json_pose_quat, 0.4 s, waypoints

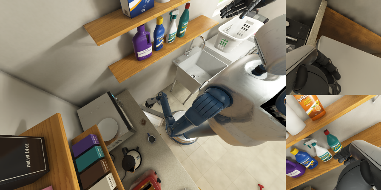R 405 -265 1683, 23 83 -51, 89 -39 -24, 136, tips 21 -16 175, 30 149 177, 6 149 178, -18 150 173, -40 147 146. L 481 382 778, -26 42 -87, -68 -72 -14, 8, tips 21 -51 177, 34 -81 178, 9 -80 177, -14 -57 93, -31 -55 85. Camera 96 606 2054, 42 -18 -89, -56 -82 -10
{"right": {"position": [0.405, -0.265, 1.683], "rotation": [0.356, -0.757, -0.423, -0.348], "gripper": 0.136, "thumb": [0.021, -0.016, 0.175], "index": [0.030, 0.149, 0.177], "middle": [0.006, 0.149, 0.178], "ring": [-0.018, 0.150, 0.173], "little": [-0.040, 0.147, 0.146]}, "left": {"position": [0.481, 0.382, 0.778], "rotation": [0.155, -0.903, 0.344, 0.204], "gripper": 0.008, "thumb": [0.021, -0.051, 0.177], "index": [0.034, -0.081, 0.178], "middle": [0.009, -0.080, 0.177], "ring": [-0.014, -0.057, 0.093], "little": [-0.031, -0.055, 0.085]}}

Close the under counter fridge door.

{"right": {"rotation": [0.355, -0.757, -0.423, -0.348], "thumb": [0.021, -0.015, 0.175], "index": [0.030, 0.148, 0.177]}, "left": {"position": [0.437, 0.411, 0.759], "rotation": [0.191, -0.929, 0.282, 0.144], "thumb": [0.021, -0.052, 0.177], "middle": [0.009, -0.081, 0.178], "little": [-0.030, -0.055, 0.085]}}
